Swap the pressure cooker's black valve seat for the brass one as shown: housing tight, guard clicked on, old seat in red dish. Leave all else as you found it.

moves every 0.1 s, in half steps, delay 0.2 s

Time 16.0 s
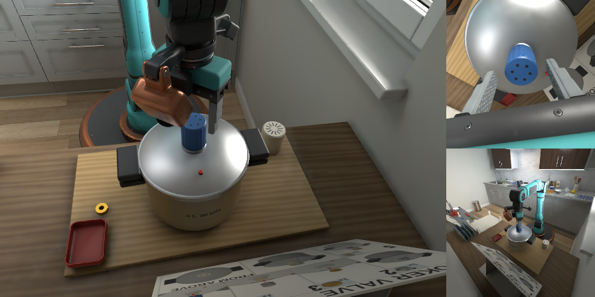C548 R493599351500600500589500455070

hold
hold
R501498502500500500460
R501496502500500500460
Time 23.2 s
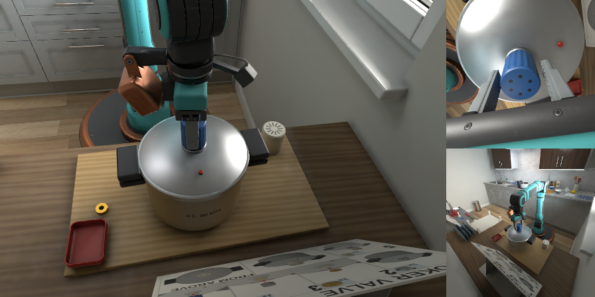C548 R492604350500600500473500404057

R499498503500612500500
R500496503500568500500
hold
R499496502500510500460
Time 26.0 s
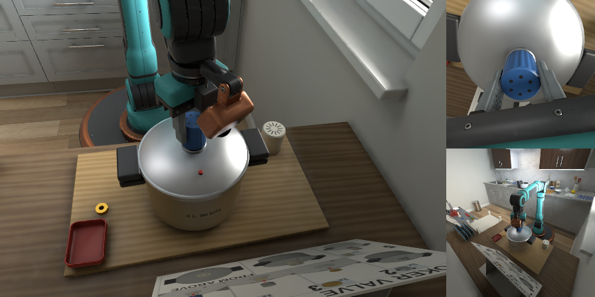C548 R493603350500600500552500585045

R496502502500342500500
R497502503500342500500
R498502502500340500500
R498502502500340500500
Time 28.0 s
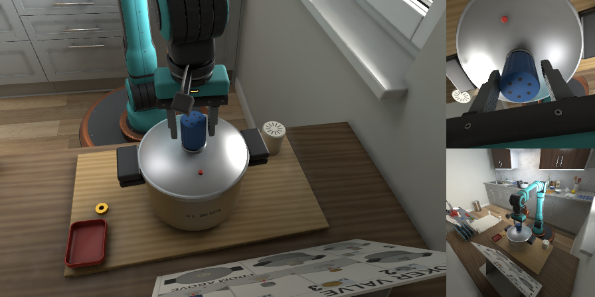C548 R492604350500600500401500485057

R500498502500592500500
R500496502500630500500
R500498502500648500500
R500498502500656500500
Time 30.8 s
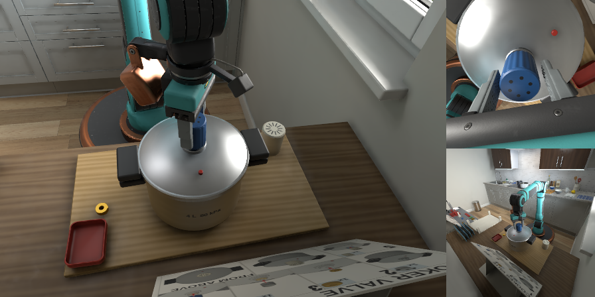C548 R493604351500600500453500411057

R498498501500566500500
hold
R499496502500510500460
R501498503500502500460
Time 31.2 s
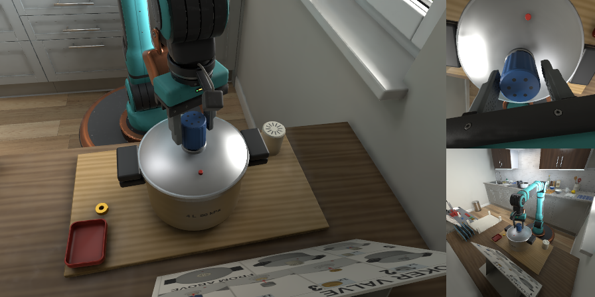C548 R492604350500600500417500444055

R499498502500500500460
R499498502500500500490
R499498502500492500490
R499498502500454500490
R499498502500408500500
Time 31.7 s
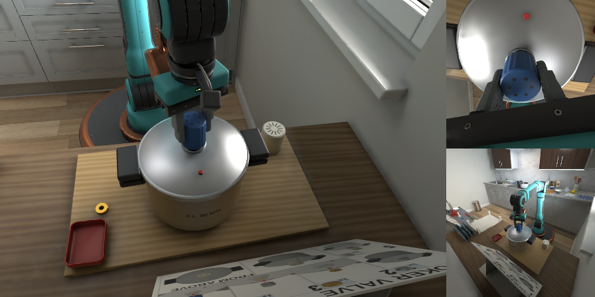C548 R493604351500600500417500445045

R499498502500370500500
R499498501500352500500
R498498501500344500500
R499498503500342500500
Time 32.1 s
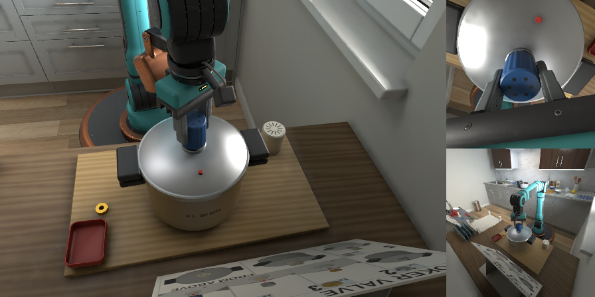C548 R493604351500600500449500414045

R499498502500342502500
R500498502500342502500
R500498502500342502500
R499498502499340502500
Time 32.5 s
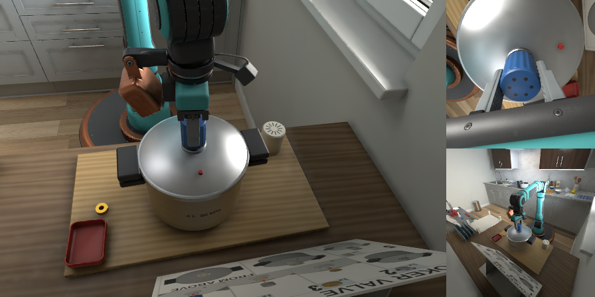C548 R493604350500600500529500404045

R499498502499340502500
R499500501499340501500
R499500503498342501500
R499500503498342501500
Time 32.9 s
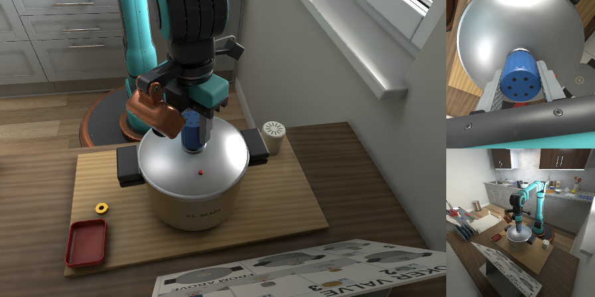C548 R493604350500600500594500467045

R498500502498342500500
R498500502498340500500
R497500503498340499500
R498500504498340499500
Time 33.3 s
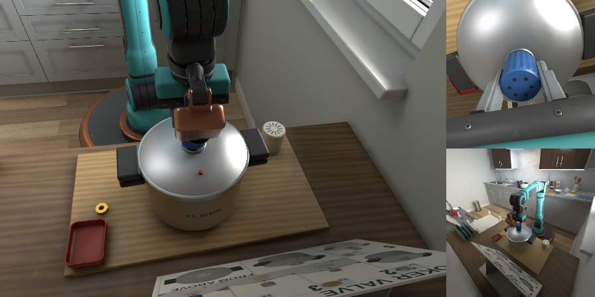C548 R493604350500600501588500547045

R497500503498342499500
R497500502499342498500
R497500504497342499500
R499500502498342500500
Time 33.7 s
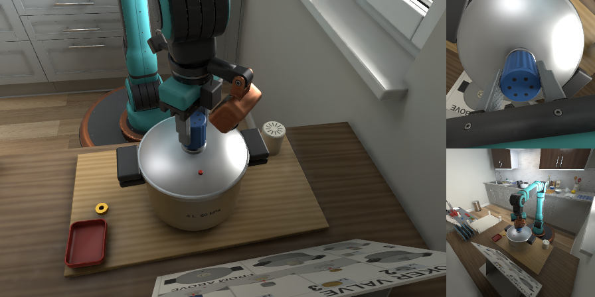C548 R493604351500600500524500597045

R498500502500340500500
R498502502500340500500
R497502501500340500500
R497502501500342500500
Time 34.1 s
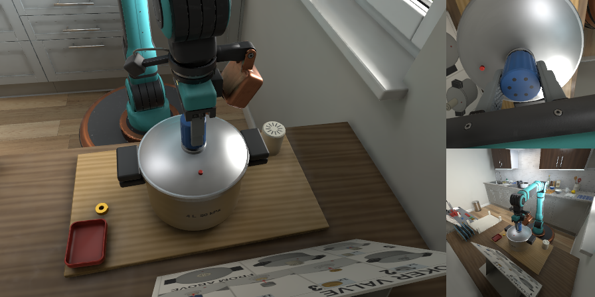C548 R493603351500600500444500583045

R499502501500342500500
R498502501500350500500
R498502501500388500500
R498502500500432500500
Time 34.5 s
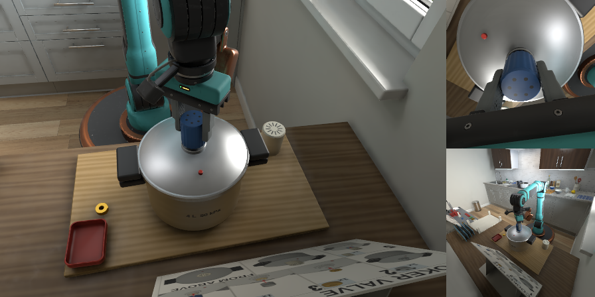C548 R493603351500600500403500525045

hold
hold
hold
hold
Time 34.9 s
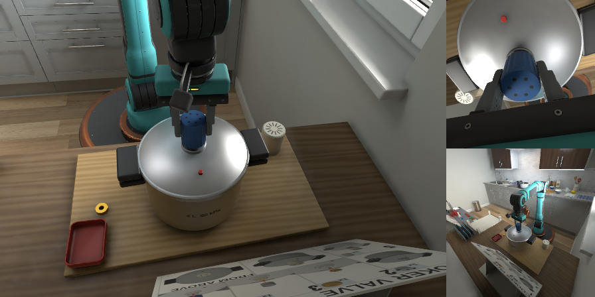C548 R493603351500600500401500486045

R498502502500500500513
hold
hold
hold
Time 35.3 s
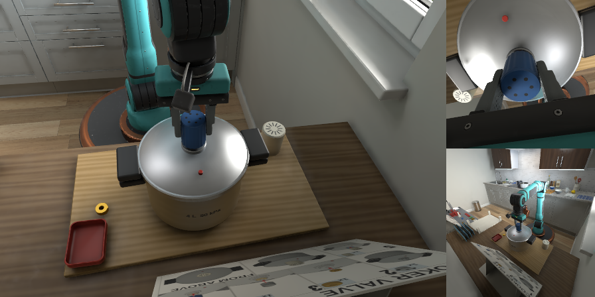C548 R493604351500600500401500485057

R500496502500508500500
R500498502500548500500
R500498502500592500500
R500498502500630500500
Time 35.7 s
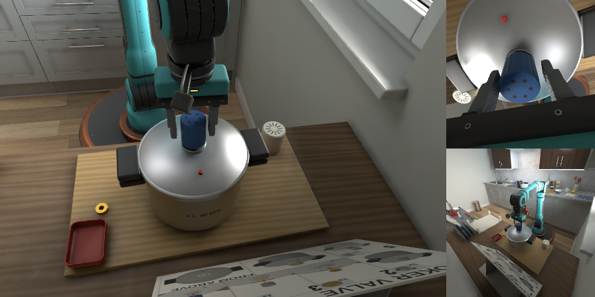C548 R492604350500600500400500495058

R500496502500648498500
R500496502500656498500
R499498503499658498500
R499498503500660500500
